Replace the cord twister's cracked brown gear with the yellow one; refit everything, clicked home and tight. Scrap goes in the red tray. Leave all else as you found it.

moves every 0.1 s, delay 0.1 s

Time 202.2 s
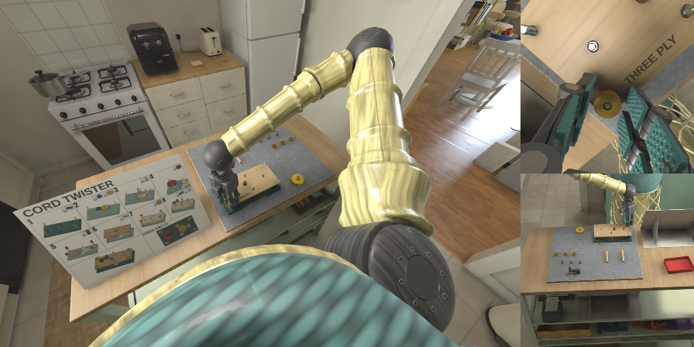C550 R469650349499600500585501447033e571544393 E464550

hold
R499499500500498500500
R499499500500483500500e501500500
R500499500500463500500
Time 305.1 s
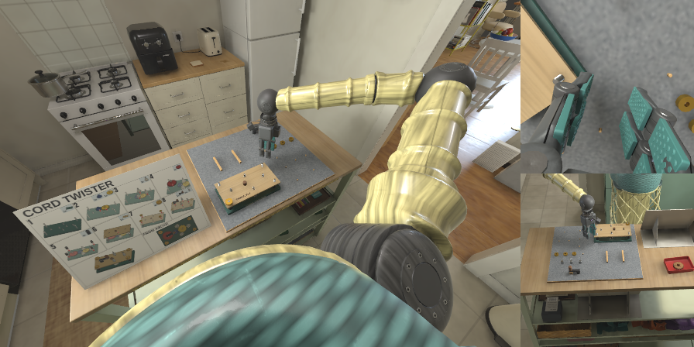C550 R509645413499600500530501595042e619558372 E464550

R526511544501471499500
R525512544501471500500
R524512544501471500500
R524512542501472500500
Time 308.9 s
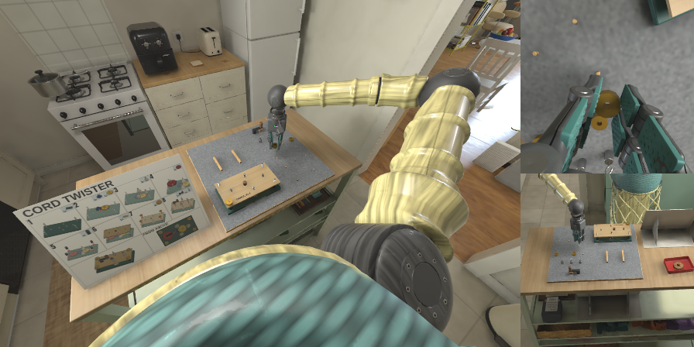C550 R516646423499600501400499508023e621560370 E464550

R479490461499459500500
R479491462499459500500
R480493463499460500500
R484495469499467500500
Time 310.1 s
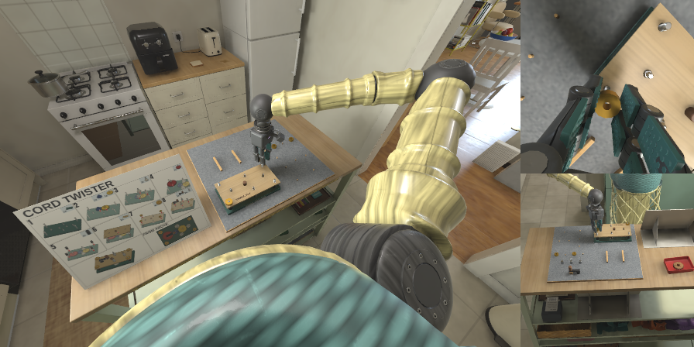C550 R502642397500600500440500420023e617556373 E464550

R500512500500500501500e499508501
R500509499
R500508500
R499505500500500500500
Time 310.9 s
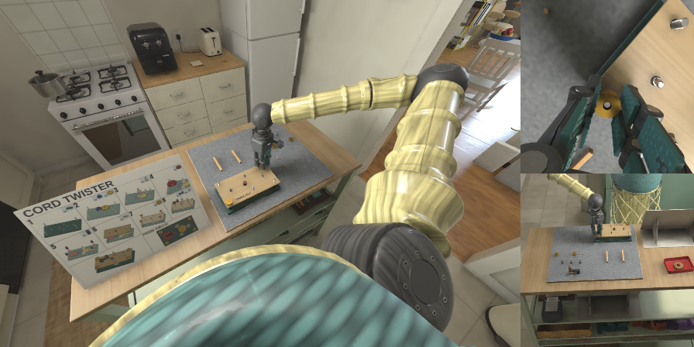C550 R502649397499600500437499422023e616558374 E464550

R500502501500549500500
R500502501500550500500e500502500
R500502501500550500500
R500502501500550500500
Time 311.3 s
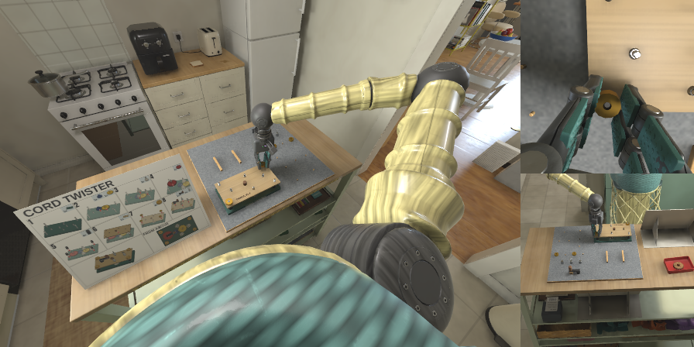C549 R502649397499600500401499485023e616558374 E464550

R500502501500551500500e500502500
R500502501500550500500
R500502501500550500500
R500502501500550500500e498501501
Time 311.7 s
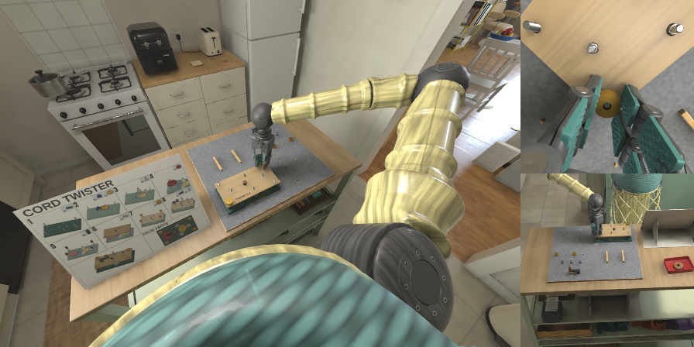C549 R502649397499600501418499557023e616558374 E464550

R500502501500551500500
R500502501500551500500
R500502501500550500500e500502500
R500502501500550500500
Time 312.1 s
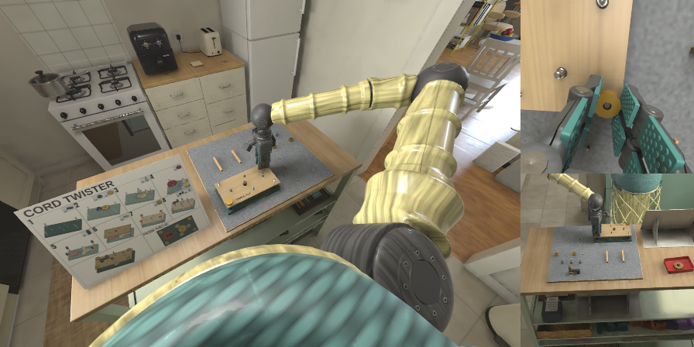C549 R502650397499600501480499598023e616558374 E464550

R500502501500550500500
R500502501500550500500e498502501
R500502501500551500500
R500502501500551500500
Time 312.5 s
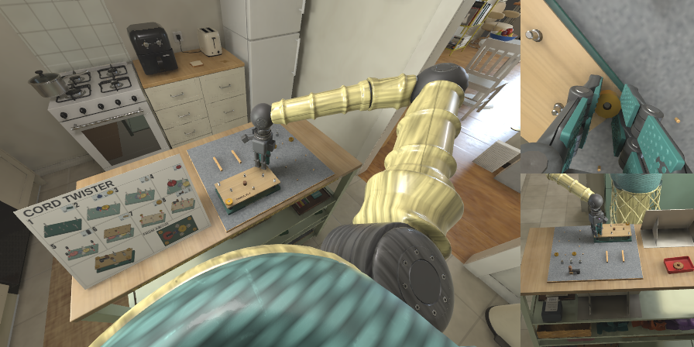C549 R502650397499600501553500585023e616559374 E464550

R500502501500550500500e500501500
R500502501500550500500
R500502501500550500500
R500502501500550500500e501502500
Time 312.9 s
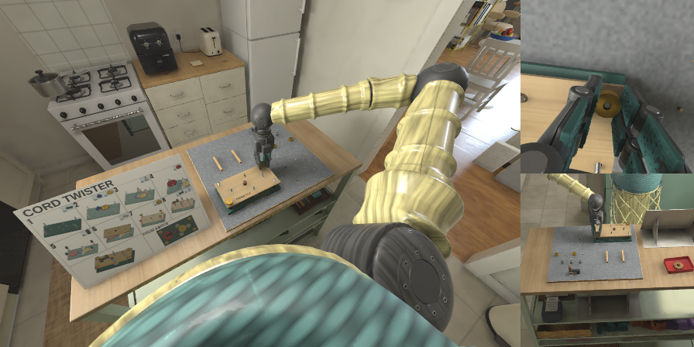C549 R502649397499600501597501526023e616558374 E464550

R500502501500551500500
R500502501500551500500
R500502501500550500500e500502500
R500502501500550500500
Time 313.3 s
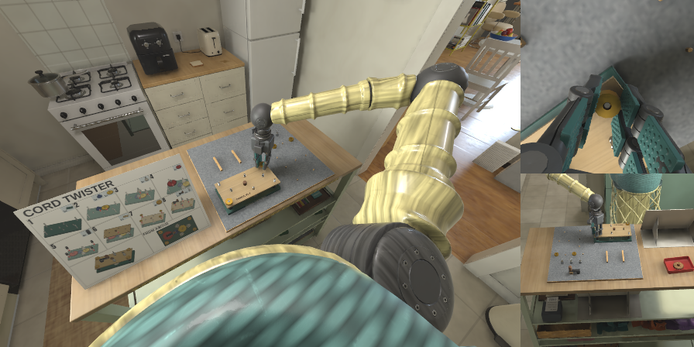C549 R502650397499600500588501452023e616558375 E464550

R500502501500550500500
R500502501500541500500
R500502501500521500500
R500502501500506500513
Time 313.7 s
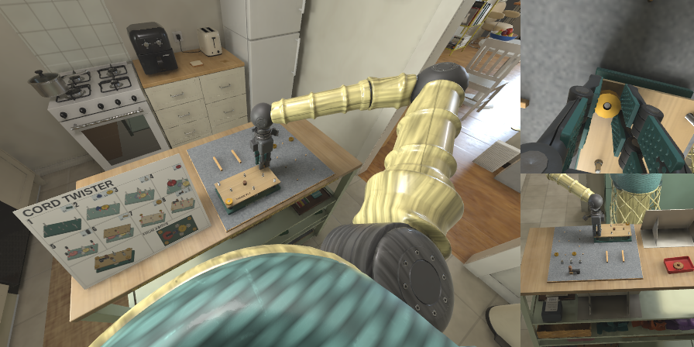C549 R502649397499600500542500409023e616558374 E464550

hold
hold
hold
R499499499500491500500e501503500
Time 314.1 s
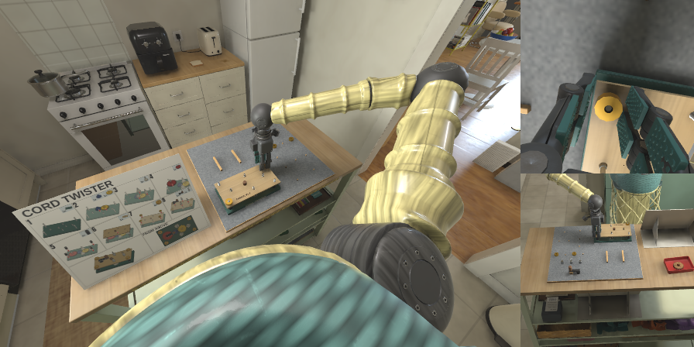C550 R502650397499600500540500408036e616558374 E464550

R499499499500471500500
R500499499500456500500
R500499499500451500500
R499499499500451500500e501501500
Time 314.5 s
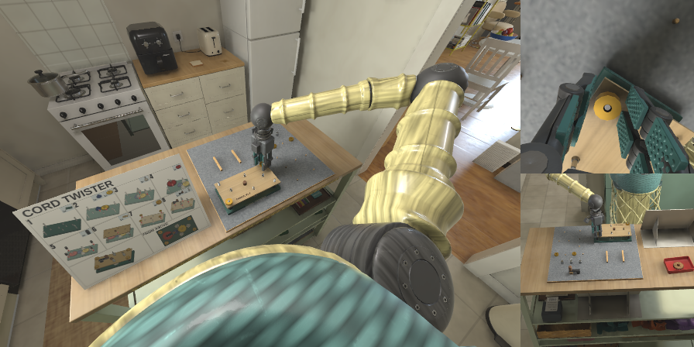C550 R502650397499600500578501437036e616558374 E464550

R499499500500450500500
R500500500500450500500
R500500500500451500500
R499500499500451500500e501502500
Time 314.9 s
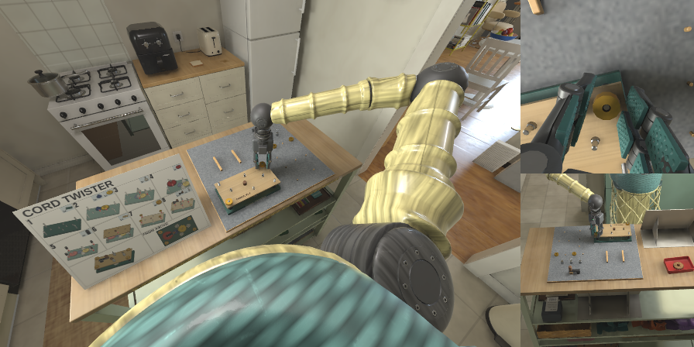C550 R502650397499600500600501508036e616558374 E464550

R499499499500450500500
R500499499500450500500
R500499500500451500500
R500500500500451500500e500501500
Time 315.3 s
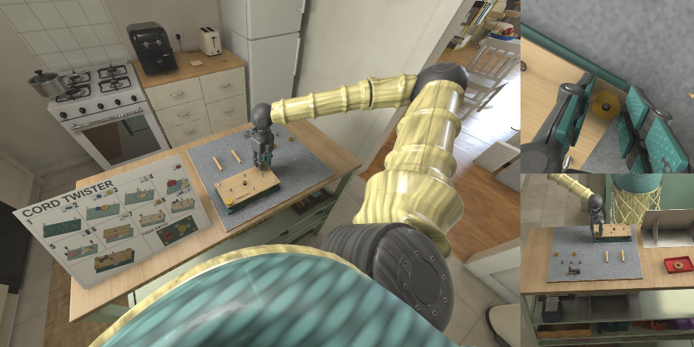C550 R502650397499600500567500575036e616558374 E464550

R499499499500450500500
R499499499500450500500
R499499500500451500500e501501500
R500500500500451500500
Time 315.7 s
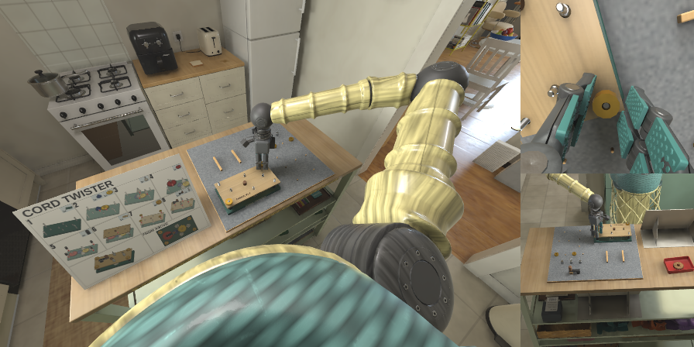C550 R502649397499600500497500600036e615558374 E464550

R500500499500450500500
R500499499500450501500
R500499499500451500500e502501499
R500499499500451500500
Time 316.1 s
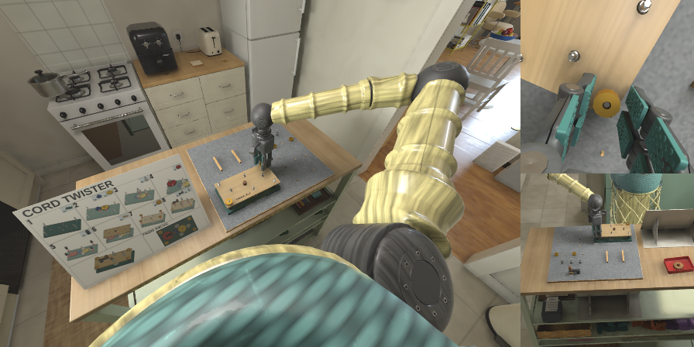C550 R502649397499600500429499571036e616558374 E464550

R499500500500450500500
R499500500500450500500e499501501
R499499499500451500500
R500499499500451500500
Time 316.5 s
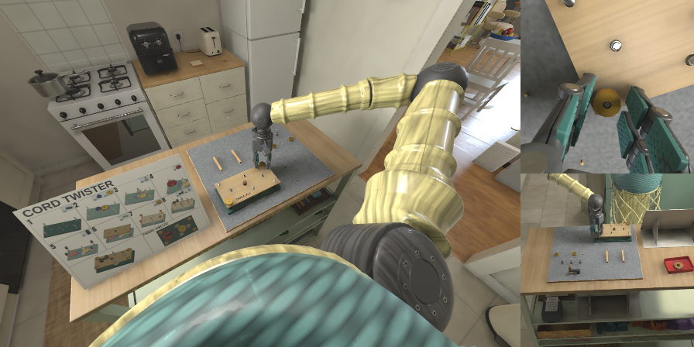C550 R502650397499600500400499502036e616558374 E464550

R500499500500451500500
R500500500500450500500e500502500
R499500500500452501500
R500500499500468501500
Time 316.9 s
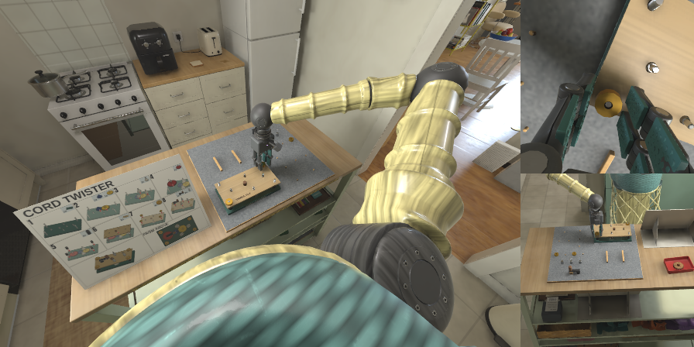C550 R502650397499600500426500433036e616558374 E464550

R500499499500488500500
hold
R499499500500500500500
hold
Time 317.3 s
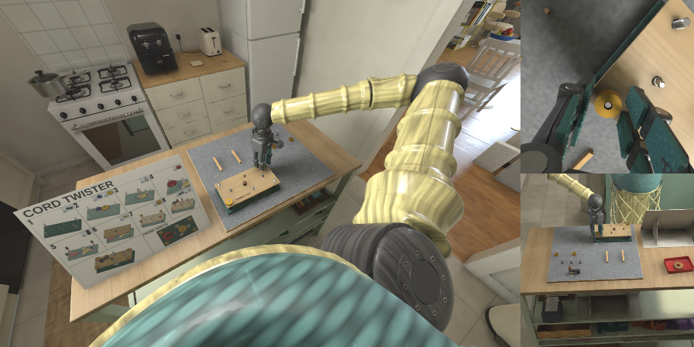C550 R502650397499600500440499420036e616558374 E464550

R500500499500500500464
hold
hold
hold
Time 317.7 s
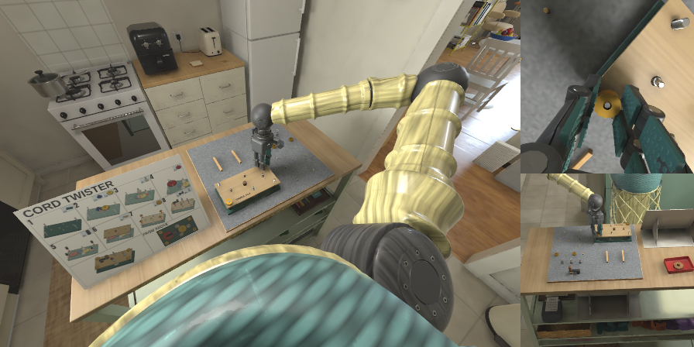C550 R502650397499600500441499420025e616558374 E464550

R500499500500502500500
R500499500500517500500
R500499501500537499500
R500499501500547499500e498501501
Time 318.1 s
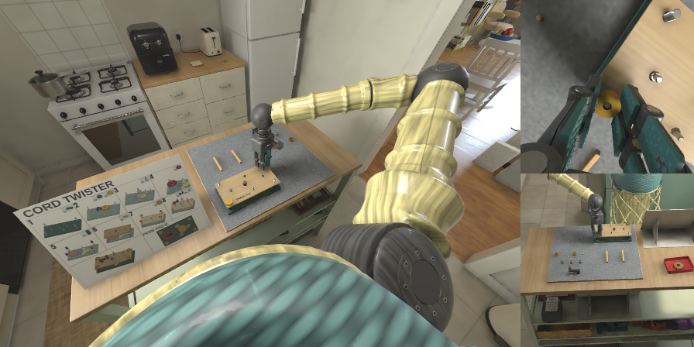C550 R502650397499600500427499432023e616558374 E464550

R500499500500550500500
R500499500501551500500
R500499500501551499500e501501500
R500499501500550499500
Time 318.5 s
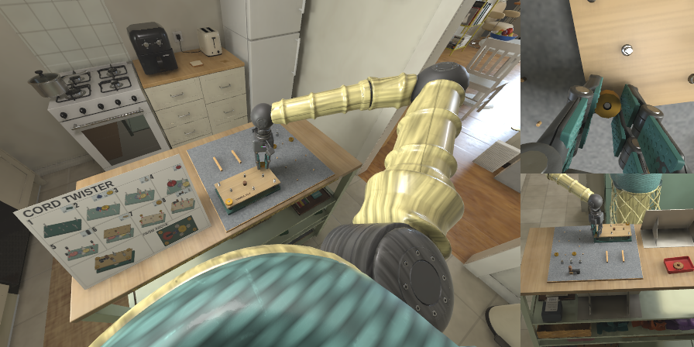C550 R502650397499600500400499501023e616558374 E464550

R500499501500550500500
R500499500500550499500
R500499500500550499500e498501501
R500499500501550499500
